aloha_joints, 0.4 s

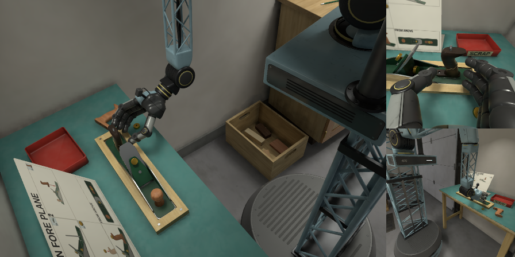R joints -14 73 12 109 -61 -53 81, 557 468 91, 10 88 -46, 99 -12 0, 62, tips 0 -44 176, 30 41 178, 0 41 178, -30 41 178. Torso joints 729. Base. Camera -190 749 923, 53 -41 -75, -68 -73 -8
[-0.248, 1.279, 0.210, 1.910, -1.059, -0.928, 1.418, 0.41, 0.000, -0.044, 0.176, 0.030, 0.041, 0.178, 0.000, 0.041, 0.178, -0.030, 0.041, 0.178, 0.729, 0.000, 0.000, 0.000]

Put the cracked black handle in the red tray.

[-0.278, 1.316, 0.229, 1.848, -1.037, -0.900, 1.427, 0.40, 0.000, -0.042, 0.176, 0.030, 0.040, 0.178, 0.000, 0.040, 0.178, -0.030, 0.039, 0.178, 0.729, 0.000, 0.000, 0.000]
